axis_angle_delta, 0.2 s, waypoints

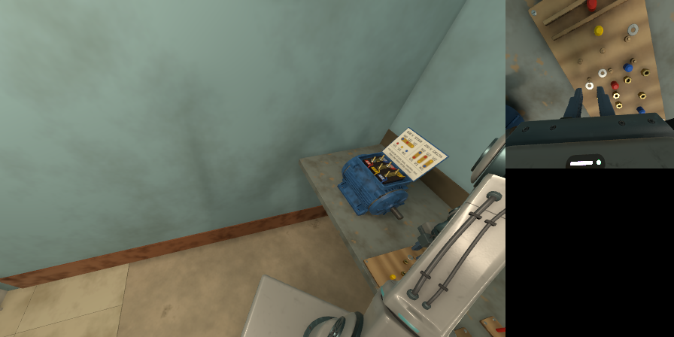R 459 -256 46, 0 0 -100, -96 -29 0, 25. Base. Camera -2 180 749, 64 26 -73, 38 -92 0

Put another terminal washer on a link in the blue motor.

position: 0.0 0.0 -0.6; rotation: -0.83 -0.55 0.08 0.1
base: 0.0 0.0 0.0
